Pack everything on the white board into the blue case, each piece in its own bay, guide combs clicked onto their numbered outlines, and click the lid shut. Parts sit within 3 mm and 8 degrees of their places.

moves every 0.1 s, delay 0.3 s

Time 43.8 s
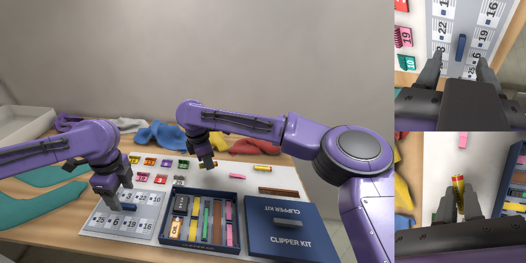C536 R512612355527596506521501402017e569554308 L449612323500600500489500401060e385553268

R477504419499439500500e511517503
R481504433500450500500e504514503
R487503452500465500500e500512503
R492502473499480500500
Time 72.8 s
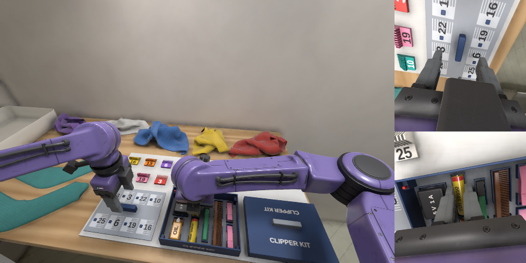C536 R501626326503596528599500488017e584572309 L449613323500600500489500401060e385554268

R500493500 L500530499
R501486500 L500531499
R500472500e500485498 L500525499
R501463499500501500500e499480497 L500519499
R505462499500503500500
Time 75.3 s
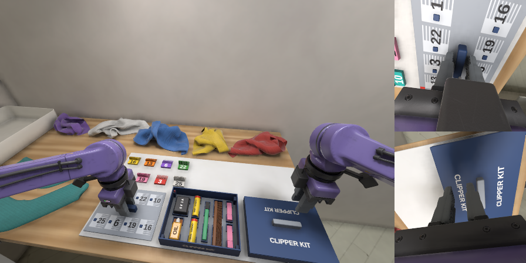C536 R571610318500600500488500401023e633569263 L449626322500600500489500401025e384558270

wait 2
L500496500
L500490500500500500495
L500479500e500495497
L500468500e501491496
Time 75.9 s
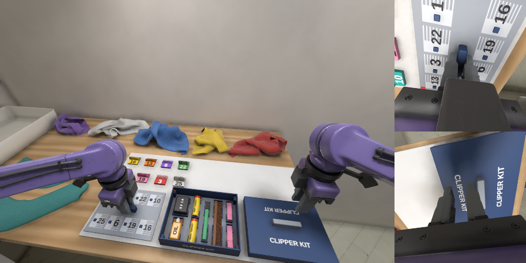C536 R571610318500600500488500401023e632569263 L449626322500600500489500401013e384558270

L503462500
L509465501
L524474503
L545486506
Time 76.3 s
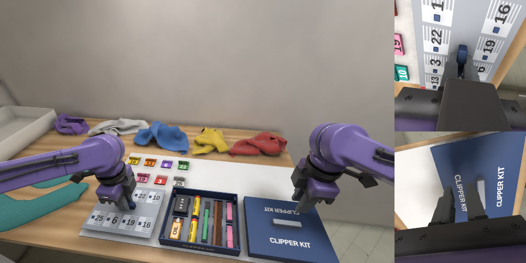C536 R571610318500600500488500401023e633569263 L449620322500600500488500401013e384556269

L566495508e546483538
L581500510e558486544
L586504510e565491543
L583508509e567494537
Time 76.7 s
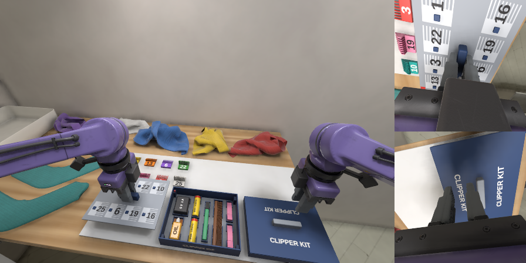C536 R571610318500600500488500401023e633569263 L456611324500600500489500401013e390550272

L569510507e557499528
L549508504e540502518
L528505502
L512502501
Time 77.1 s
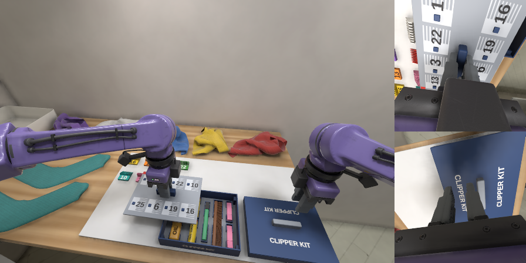C536 R571610318500600500488500401023e632569263 L479611327499600499489499401013e410546287

hold
hold
hold
L502500497
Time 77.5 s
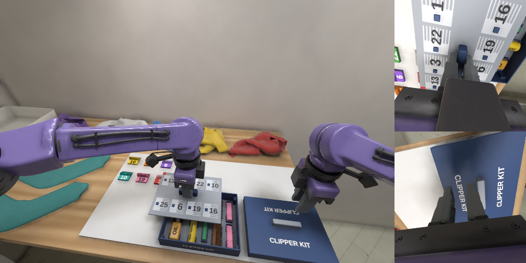C536 R571610318500600500488500401023e632569263 L495614329500600499488499401013e421546292

L504500493501500501500
L510499485502500501500
L516499478503500501500
L520499472503500501500
L521500471502500502500e515490498
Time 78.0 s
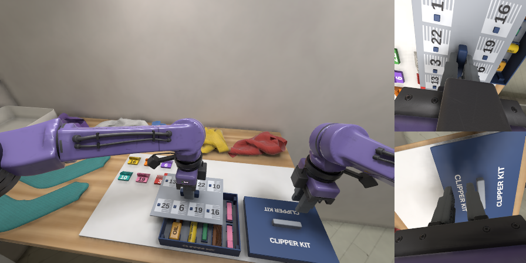C536 R571610318500600500488500401023e633569263 L497614327500600500489500401013e422546292

L516500476e512494499
L511501484501500501500
L506502492
L503503496
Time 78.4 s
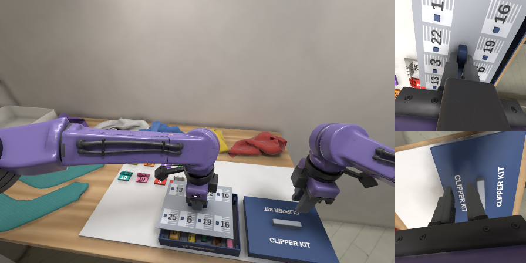C536 R571610318500600500488500401023e632569263 L503614319498600503489503401013e425542291

L502503498
L502503497
hold
L501503498499500499500
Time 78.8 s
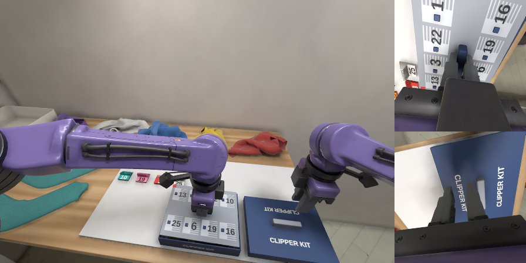C536 R571610318500600500488500401023e632569263 L505615316497600504489504401013e428541291

L500505500498500498500
L499509501496500498500
L499509501497500498500
L499508501
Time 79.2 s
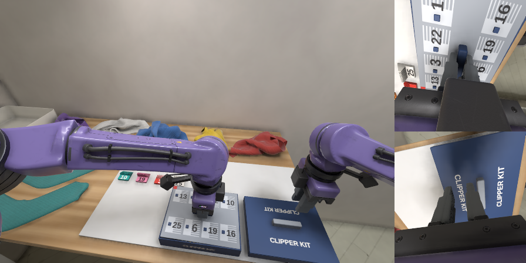C536 R571610318500600500488500401023e632569263 L506616315498600504489503401013e428542291

L499505501499500499500
hold
L500501500
hold
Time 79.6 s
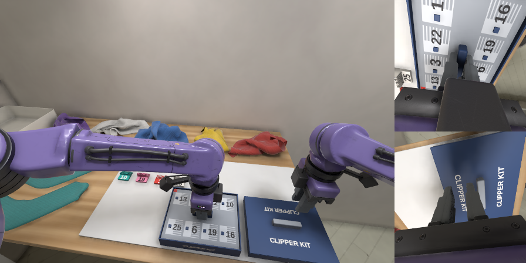C536 R571610318500600500488500401023e632569263 L505618315500600500489500401013e427544292

R500500500
hold
L500500500
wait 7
L500500500500500500510
L500500500500500500509
hold
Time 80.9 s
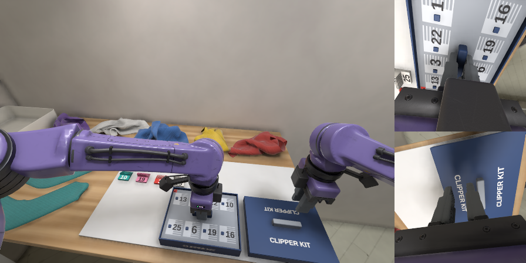C536 R571610318500600500488500401023e632569263 L505619315500600500489500401013e427544292

hold
L500499500
L500497500
L500493500
L500487500
L499481501500499500500
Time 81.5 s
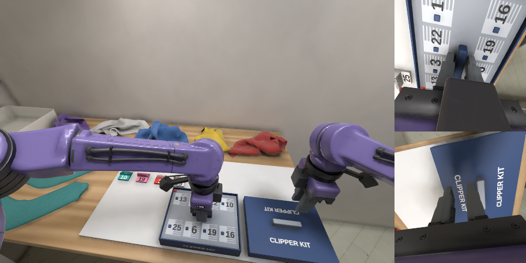C536 R571610318500600500488500401023e632569263 L505619315500600500489500401022e427544292

L495477503500497500500
L489476509500492500500
L474483522500483500500e483494492
L459491536500473500500e476498492
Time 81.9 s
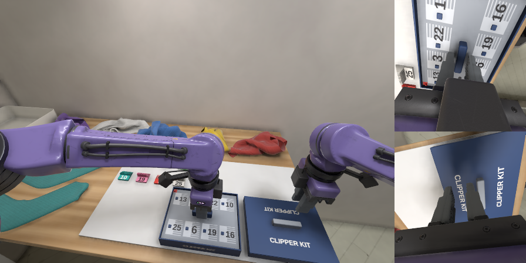C536 R571610318500600500488500401023e632569263 L505614316500600500489500401022e427543291

L445498548500464500500e472501491
L437500553500459500500e473502491
L434501556500456500500e477502492
L433502557500456501500e482504495
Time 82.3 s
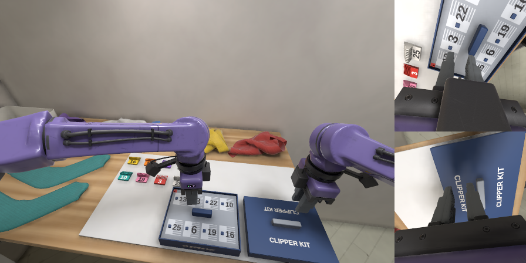C536 R571610318500600500488500401023e632569263 L496609324500600500511500401022e422540288

L433506557500456501500e488507499
L433511557500456501500e493510503
L433515557501455501500e497514507
L434517557501456501500
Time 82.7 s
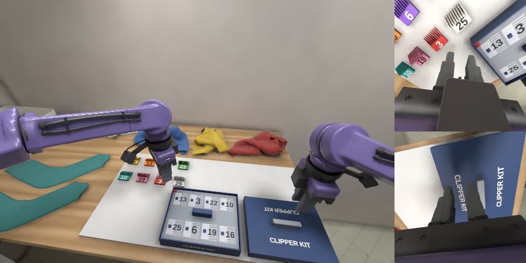C536 R571610318500600500488500401023e633569263 L474609342500600500558499418022e414541286

L438517554501458501500
L445516548501463500500
L460512535501473501500
L475508522501484501500
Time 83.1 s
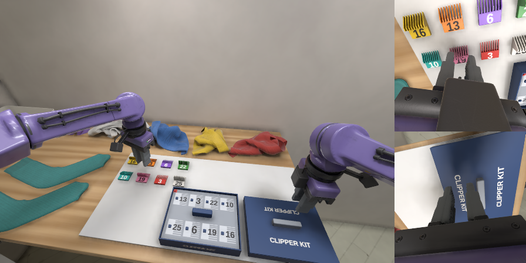C536 R571610318500600500488500401023e633569263 L451614361500600499591500458022e412545287

L489503510501492501500
hold
hold
hold
